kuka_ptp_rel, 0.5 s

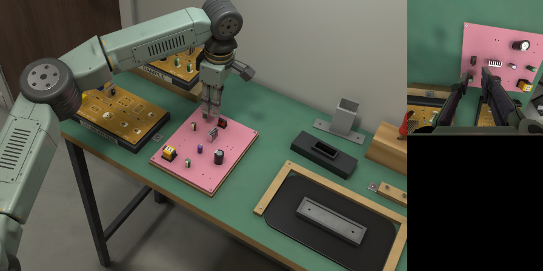R joints -40 104 87 63 79 100 46, 850 87 947, -1 0 -100, -94 -34 0, 27. Torso joints 618. Camera 250 -435 1728, 49 45 -75, 71 -71 4

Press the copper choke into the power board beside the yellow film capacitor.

PTP_REL {A1 2.56, A2 -1.75, A3 0.88, A4 -1.49, A5 1.02, A6 -1.38, A7 4.85}
